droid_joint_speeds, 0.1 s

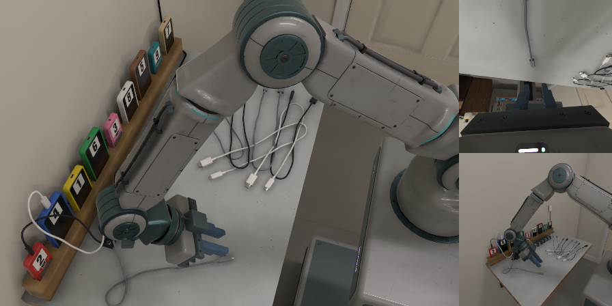R joints -13 51 20 95 -14 78 12, 421 174 81, -58 -32 -75, 47 -88 1, 25. Torso joints 523. Base. Camera 281 528 891, 18 -55 -81, -95 -31 -1

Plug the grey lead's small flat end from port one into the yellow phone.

[-0.03, 0.19, -0.02, -0.05, -0.01, 0.02, -0.04, 0.77, 0.000, 0.000, 0.000, 0.00]
